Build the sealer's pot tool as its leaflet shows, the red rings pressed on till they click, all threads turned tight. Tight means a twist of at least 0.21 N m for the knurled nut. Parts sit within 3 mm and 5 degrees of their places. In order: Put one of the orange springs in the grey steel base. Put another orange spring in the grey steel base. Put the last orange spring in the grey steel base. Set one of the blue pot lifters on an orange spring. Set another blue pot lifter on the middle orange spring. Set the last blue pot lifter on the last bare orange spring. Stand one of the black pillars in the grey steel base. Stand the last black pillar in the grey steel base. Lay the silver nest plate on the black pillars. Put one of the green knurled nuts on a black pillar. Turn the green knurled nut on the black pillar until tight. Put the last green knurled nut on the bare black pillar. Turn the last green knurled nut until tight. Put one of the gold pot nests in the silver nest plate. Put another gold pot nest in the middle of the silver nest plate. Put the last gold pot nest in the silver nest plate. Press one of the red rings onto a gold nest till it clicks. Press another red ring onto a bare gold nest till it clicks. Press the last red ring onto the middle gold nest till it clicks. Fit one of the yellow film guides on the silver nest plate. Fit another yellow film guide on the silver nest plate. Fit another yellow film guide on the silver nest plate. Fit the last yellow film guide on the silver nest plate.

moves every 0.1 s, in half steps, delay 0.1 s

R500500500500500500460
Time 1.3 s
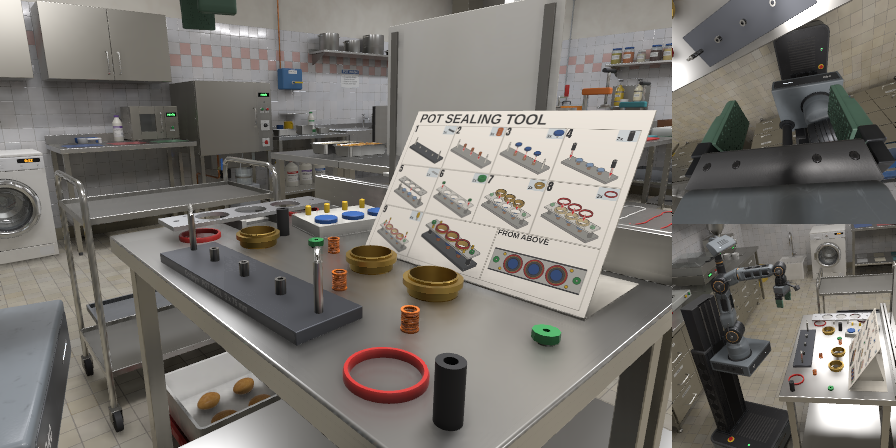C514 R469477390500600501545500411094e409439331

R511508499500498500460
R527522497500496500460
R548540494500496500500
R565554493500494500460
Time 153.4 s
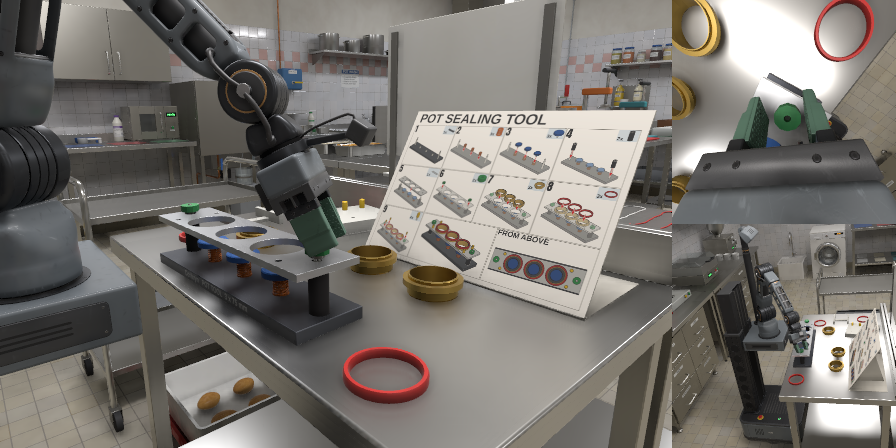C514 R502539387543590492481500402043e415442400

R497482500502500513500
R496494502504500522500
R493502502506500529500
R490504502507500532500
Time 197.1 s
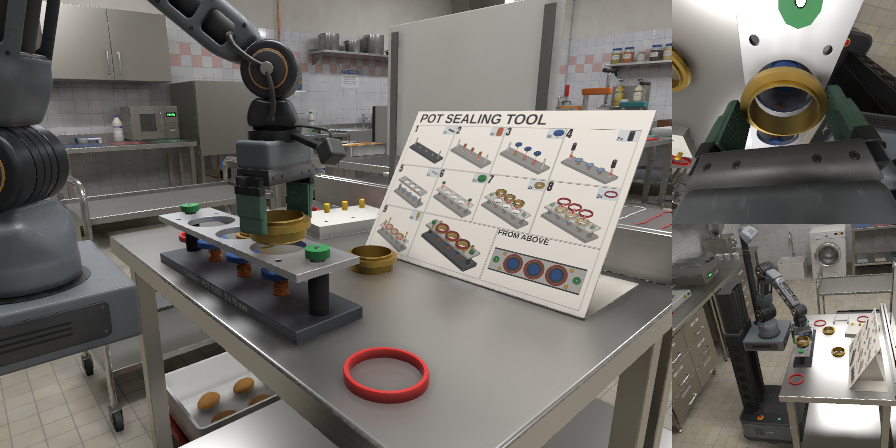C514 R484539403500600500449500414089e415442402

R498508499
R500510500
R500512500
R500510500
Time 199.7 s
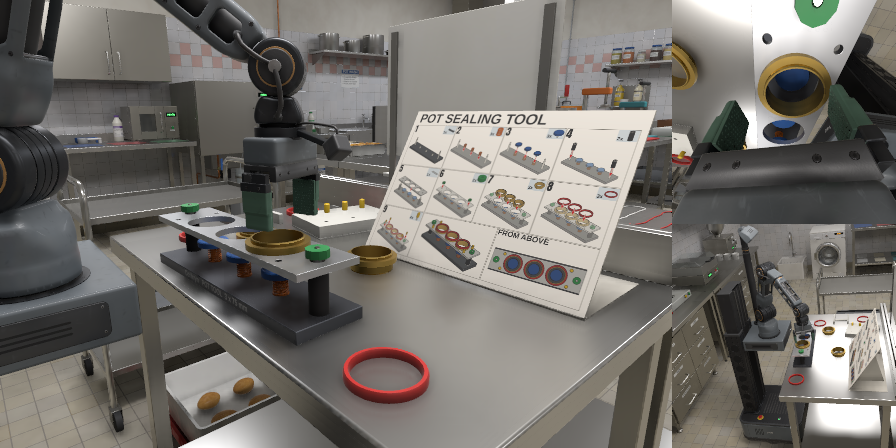C514 R489538408500600500451500413094e419443404

R563510573500490500500
R566512576500490500500
R568520575501490498500
R563534571501490498500
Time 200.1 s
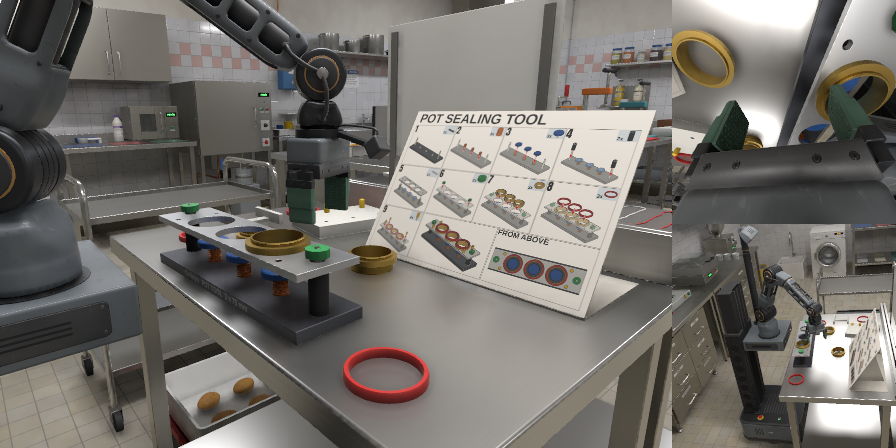C514 R500540421500600500456499410094e428447408

R560546568501490498500
R556552564500492500500
R551552557500492500500
R537546540
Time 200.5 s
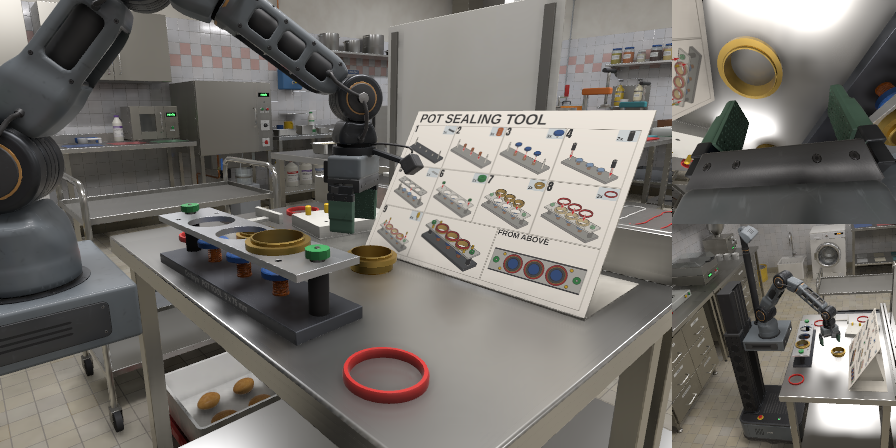C514 R514550437499600499463499407094e445460417

R520540523
R508524509501498498500
R505512504
hold
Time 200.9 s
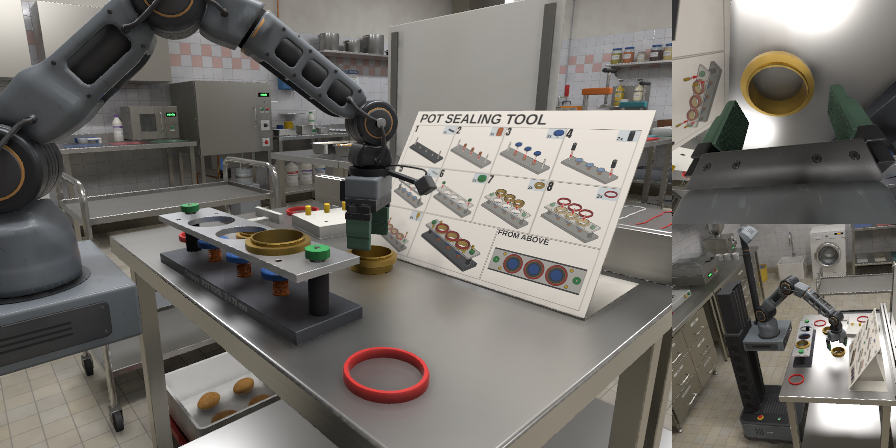C514 R518557442499600500465499406094e449464419

R500502500
hold
hold
R502506504
R506514508
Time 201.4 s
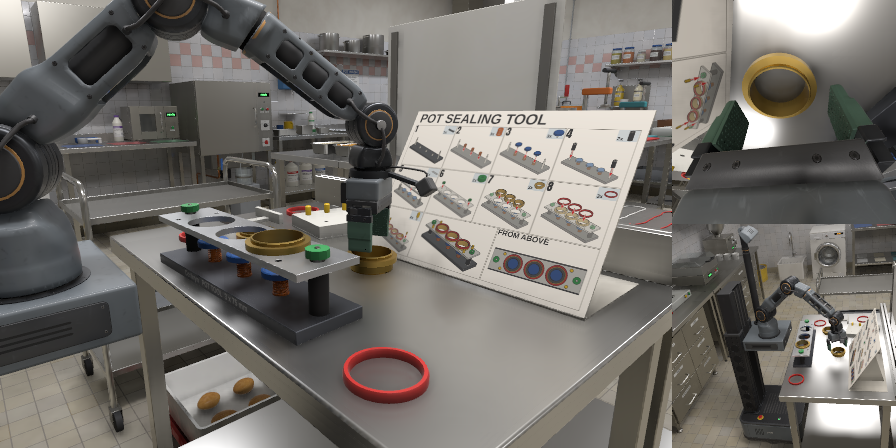C514 R518557442500600500465500406094e449464419

R505524507
R503530503
R500528500
R500522500
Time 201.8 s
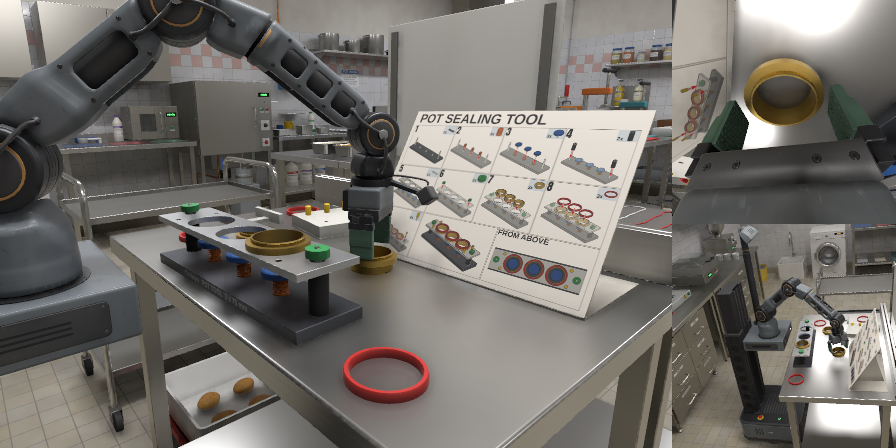C514 R519562443500600500465500406094e451466420

hold
hold
R500500500500500500487
hold
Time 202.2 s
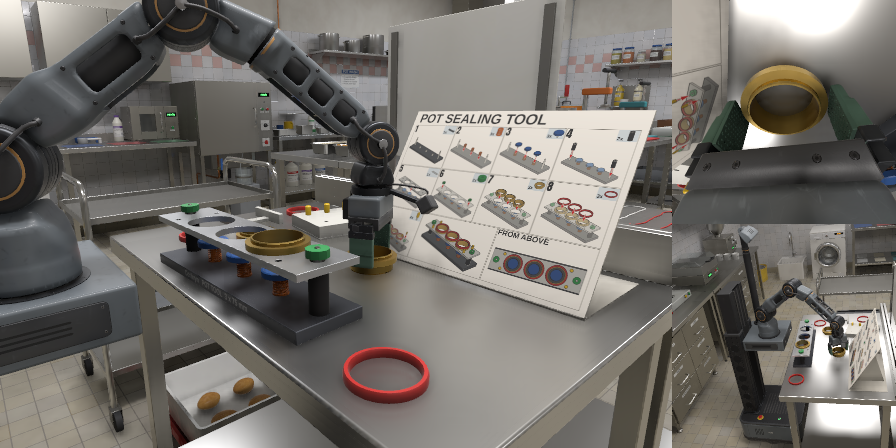C514 R519565443500600500465500406094e452468421

hold
hold
hold
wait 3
R500490500
